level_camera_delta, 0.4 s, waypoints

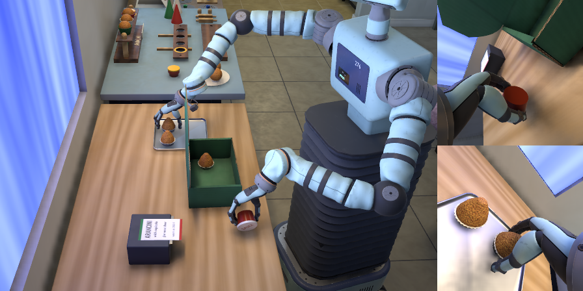R -153 967 1408, 0 100 0, -100 0 -1, 68, tips 12 -1 105, 17 80 105, 3 80 105. L 110 942 911, 5 97 -25, 98 0 18, 47, tips 13 -8 105, 18 -66 105, 3 -68 105. Base. Camera 989, 2 60 80, 100 -4 0

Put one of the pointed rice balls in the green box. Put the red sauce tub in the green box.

R500500500500500500499t500500500i500500500m500500500 L496506501467500494485t501493500i500503500m500503499 B500500500
